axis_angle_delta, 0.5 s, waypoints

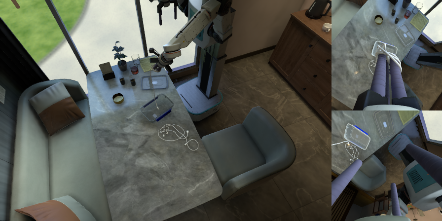R 427 36 1431, 0 0 -100, 0 -100 0, 116. L 660 307 1318, 19 -50 -85, -77 -61 18, 12. Camera 1035 1133 2218, -25 -49 -84, -86 51 -5

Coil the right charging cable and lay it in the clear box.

right position: 0.0 0.1 0.0
left position: 5.4 -4.2 0.1; rotation: -0.07 -0.15 0.99 22.2; gripper: 0.9
